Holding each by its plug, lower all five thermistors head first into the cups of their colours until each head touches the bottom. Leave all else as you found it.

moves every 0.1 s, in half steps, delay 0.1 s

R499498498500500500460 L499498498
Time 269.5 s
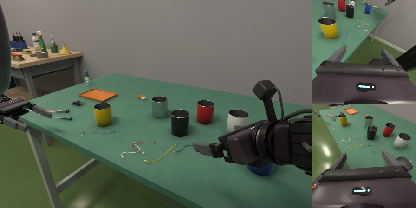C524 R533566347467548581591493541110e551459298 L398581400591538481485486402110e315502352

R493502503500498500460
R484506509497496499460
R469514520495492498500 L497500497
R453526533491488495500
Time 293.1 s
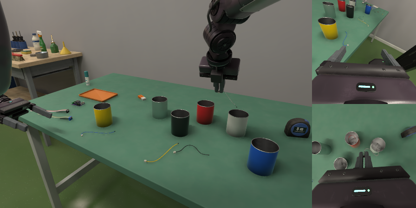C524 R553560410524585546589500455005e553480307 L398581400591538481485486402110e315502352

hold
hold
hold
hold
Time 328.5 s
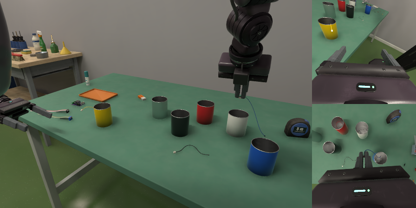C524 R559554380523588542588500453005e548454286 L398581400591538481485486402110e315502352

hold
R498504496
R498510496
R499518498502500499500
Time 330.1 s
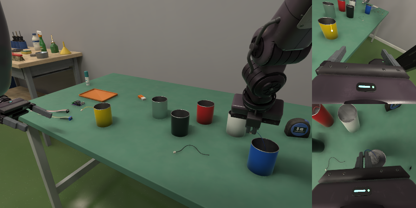C524 R567580374523588542588500452005e551461293 L398581400591538481485486402110e315502352

R494508500
hold
hold
hold
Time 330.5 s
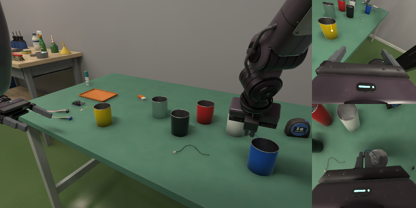C524 R567582374523588542588500452005e551463294 L398581400591538481485486402110e315502352

R497498499500500500527
hold
hold
hold
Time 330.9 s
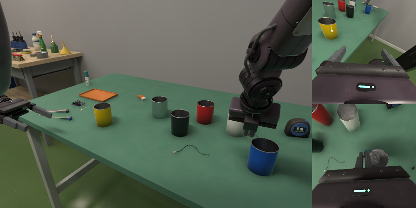C524 R567582374523588542588500452005e551463294 L398581400591538481485486402110e315502352

hold
hold
hold
hold
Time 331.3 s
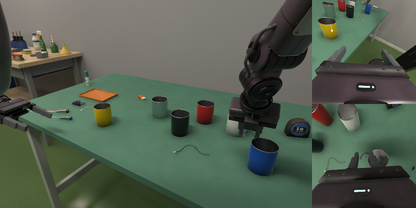C524 R567582374523588542588500452032e551463294 L398581400591538481485486402110e315502352

hold
hold
hold
R498496496
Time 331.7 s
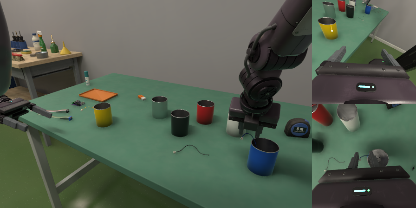C524 R567582374523588542588500452032e551463294 L398581400591538481485486402110e315502352

hold
hold
hold
hold
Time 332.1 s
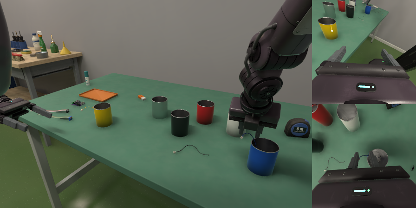C524 R567581374523588542588500452032e551463294 L398581400591538481485486402110e315502352

hold
hold
hold
hold
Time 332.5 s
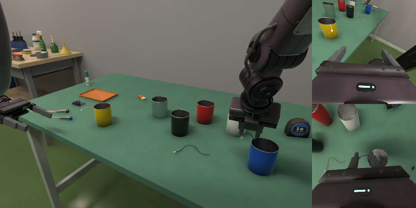C524 R567581374523588542588500452032e551463294 L398581400591538481485486402110e315502352

hold
hold
hold
hold
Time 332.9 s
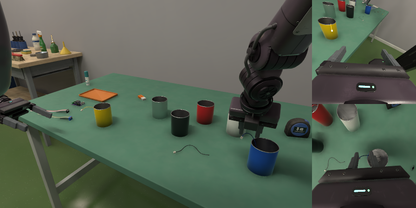C524 R567581374523588542588500452032e551463294 L398581400591538481485486402110e315502352

hold
hold
R498492496502504499497
R497486493504508498497
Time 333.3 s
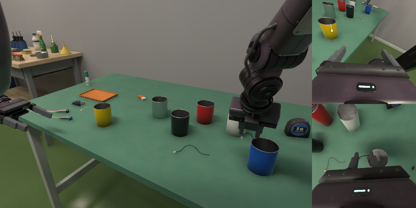C524 R567581374523588542587500451032e551463294 L398581400591538481485486402110e315502352

R494476485504516498497
R494464481506526498497e495488483
R490458481507530497500
R487460479507532495500
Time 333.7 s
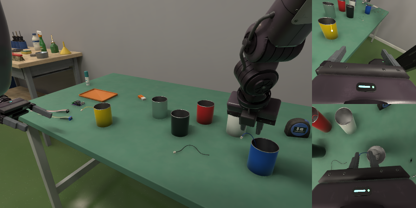C524 R566575371531586541579501439029e550460291 L398581400591538481485486402110e315502352

R477476486507534495500
R465492500507534497500
R450510510506534498500
R438526518506532498500
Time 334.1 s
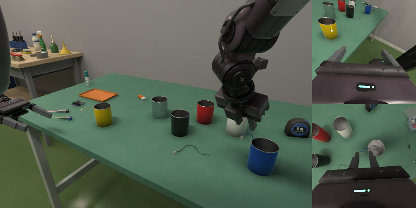C524 R560571370543583536561503420029e550460290 L398581400591538481485486402110e315502352

R428536524502528499500
R422540526499526503500
R418540526496522506500
R413542526494520507500
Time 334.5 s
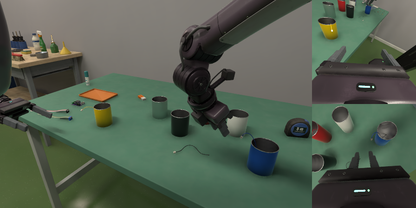C524 R544580375549583527543504410029e553479304 L398581400591538481485486402110e315502352

R411544525494520507500
R412544524493518509500e453580594
R424538521494516507500e454536597
R438530518495514504500e460506591
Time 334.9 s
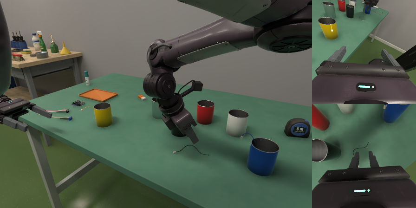C524 R525590382546587516530502405029e546500324 L398581400591538481485486402110e315502352

R452522514495512504500e464496574
R466516508497508503500e473498548
R480510504499504503500e483500527
R491504499
